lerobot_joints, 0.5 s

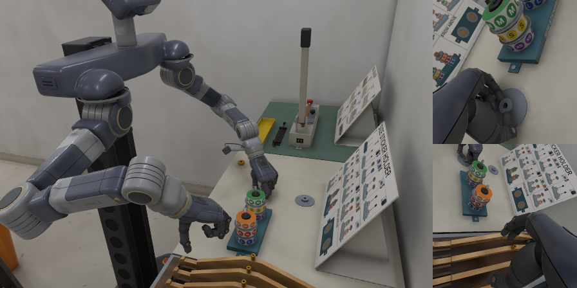R joints 91 71 -73 99 101 -84 -48, 396 -363 182, 0 0 -100, 60 80 0, 65, tips 15 7 125, 24 87 125, 6 87 125, -10 40 66, -21 39 60. L joints 60 49 -106 106 40 -52 11, 425 83 -1, 0 0 -100, -72 69 0, 9, tips 18 -29 106, 18 -63 107, 6 -44 68, -9 -40 61, -20 -40 55. Torso joints 589. Base. Camera 637 -874 697, -32 83 -45, 94 34 -5
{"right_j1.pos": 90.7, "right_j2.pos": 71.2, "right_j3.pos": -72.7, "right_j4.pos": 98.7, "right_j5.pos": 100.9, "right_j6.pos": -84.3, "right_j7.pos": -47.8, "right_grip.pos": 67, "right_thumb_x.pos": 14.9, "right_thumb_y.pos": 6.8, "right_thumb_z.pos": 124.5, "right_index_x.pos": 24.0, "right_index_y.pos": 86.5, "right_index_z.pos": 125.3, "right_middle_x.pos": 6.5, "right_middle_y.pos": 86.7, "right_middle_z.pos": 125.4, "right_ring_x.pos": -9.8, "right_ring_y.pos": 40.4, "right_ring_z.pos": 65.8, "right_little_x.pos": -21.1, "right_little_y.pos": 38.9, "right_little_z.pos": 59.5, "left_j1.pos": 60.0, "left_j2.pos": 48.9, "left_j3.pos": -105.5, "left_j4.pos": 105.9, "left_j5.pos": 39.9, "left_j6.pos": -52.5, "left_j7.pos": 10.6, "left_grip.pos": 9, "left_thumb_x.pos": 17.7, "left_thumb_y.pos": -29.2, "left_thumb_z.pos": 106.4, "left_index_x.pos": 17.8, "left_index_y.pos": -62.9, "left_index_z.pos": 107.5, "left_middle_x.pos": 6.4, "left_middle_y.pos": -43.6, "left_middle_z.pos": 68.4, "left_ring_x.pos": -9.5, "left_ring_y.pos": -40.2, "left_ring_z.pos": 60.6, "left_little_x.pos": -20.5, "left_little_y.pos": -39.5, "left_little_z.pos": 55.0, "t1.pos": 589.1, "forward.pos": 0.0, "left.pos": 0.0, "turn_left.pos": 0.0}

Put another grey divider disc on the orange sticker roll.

{"right_j1.pos": 90.8, "right_j2.pos": 71.2, "right_j3.pos": -72.7, "right_j4.pos": 98.8, "right_j5.pos": 100.9, "right_j6.pos": -84.3, "right_j7.pos": -47.7, "right_grip.pos": 67, "right_thumb_x.pos": 14.9, "right_thumb_y.pos": 6.6, "right_thumb_z.pos": 124.5, "right_index_x.pos": 24.0, "right_index_y.pos": 86.1, "right_index_z.pos": 125.4, "right_middle_x.pos": 6.4, "right_middle_y.pos": 86.9, "right_middle_z.pos": 125.4, "right_ring_x.pos": -9.8, "right_ring_y.pos": 40.4, "right_ring_z.pos": 65.3, "right_little_x.pos": -20.9, "right_little_y.pos": 38.8, "right_little_z.pos": 59.6, "left_j1.pos": 57.6, "left_j2.pos": 51.4, "left_j3.pos": -100.9, "left_j4.pos": 109.5, "left_j5.pos": 42.7, "left_j6.pos": -57.9, "left_j7.pos": 12.5, "left_grip.pos": 6, "left_thumb_x.pos": 17.7, "left_thumb_y.pos": -30.5, "left_thumb_z.pos": 105.4, "left_index_x.pos": 18.7, "left_index_y.pos": -58.5, "left_index_z.pos": 105.9, "left_middle_x.pos": 6.5, "left_middle_y.pos": -44.6, "left_middle_z.pos": 64.0, "left_ring_x.pos": -10.4, "left_ring_y.pos": -41.6, "left_ring_z.pos": 57.4, "left_little_x.pos": -20.7, "left_little_y.pos": -39.9, "left_little_z.pos": 52.4, "t1.pos": 589.1, "forward.pos": -0.2, "left.pos": 0.2, "turn_left.pos": 0.0}
